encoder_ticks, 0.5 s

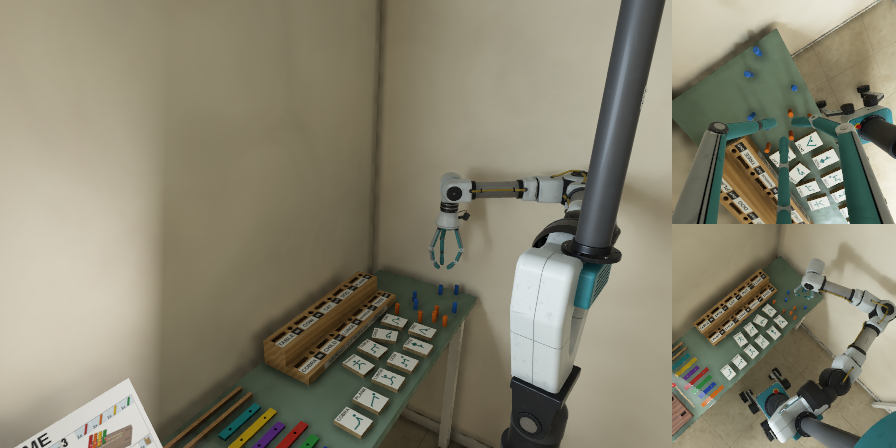R joints 102 79 -105 112 90 -85 -96, 486 -466 195, 1 1 -100, -63 78 0, 27, tips 0 -20 199, 17 10 200, -17 10 200. Torso joints 395. Base. Camera -147 762 847, 64 -68 -35, -73 -68 0
3211,2943,855,3325,3076,1079,961,27,0,-20,199,17,10,200,-17,10,200,395,0,0,2048

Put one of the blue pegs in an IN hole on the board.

3202,2943,851,3311,3067,1091,942,27,0,-20,200,17,10,200,-17,10,200,396,0,0,2048
